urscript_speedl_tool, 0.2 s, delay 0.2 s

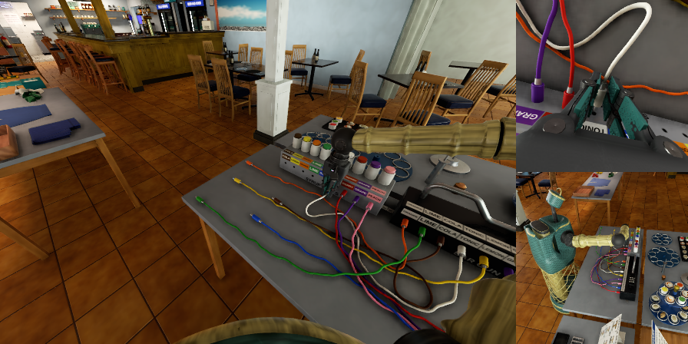R 295 544 565, 0 100 -1, -74 1 67, 16. Base. Camera 1426, 0 62 78, 100 0 0

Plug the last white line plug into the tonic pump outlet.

speedl(in_tool([-0.023, 0.006, 0.001, 0.00, 0.00, 0.00]), a=5)
rq_move(255)
set_base([0.000, 0.000, 0.00])
